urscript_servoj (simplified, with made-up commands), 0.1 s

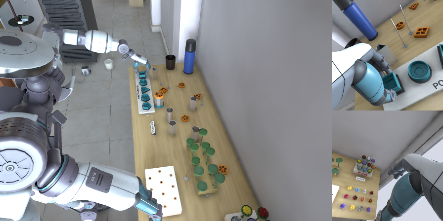R joints 127 90 -49 121 -87 113 -137, 407 -499 1446, 0 0 -100, 96 -27 0, 119, tips 21 -14 152, 30 130 154, 6 130 155. L joints 124 105 -123 99 88 -33 -6, 499 724 897, 1 0 -100, -100 0 -1, 40, tips 21 -26 153, 34 -87 155, 9 -87 154. Torso joints 498. Base. Camera 473 -688 1931, 10 68 -72, 99 -15 0
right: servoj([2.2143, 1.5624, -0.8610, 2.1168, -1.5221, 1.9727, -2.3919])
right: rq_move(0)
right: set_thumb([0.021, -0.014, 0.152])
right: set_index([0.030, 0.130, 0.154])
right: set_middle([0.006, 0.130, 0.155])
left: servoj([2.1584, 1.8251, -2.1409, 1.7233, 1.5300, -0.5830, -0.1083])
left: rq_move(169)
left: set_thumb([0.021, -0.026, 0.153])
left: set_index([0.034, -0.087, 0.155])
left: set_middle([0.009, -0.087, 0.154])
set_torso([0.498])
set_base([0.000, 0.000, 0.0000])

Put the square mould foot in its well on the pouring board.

left: servoj([2.1556, 1.8215, -2.1472, 1.7199, 1.5322, -0.5734, -0.1100])
left: rq_move(201)
left: set_thumb([0.022, -0.040, 0.151])
left: set_index([0.033, -0.079, 0.154])
left: set_middle([0.009, -0.080, 0.152])
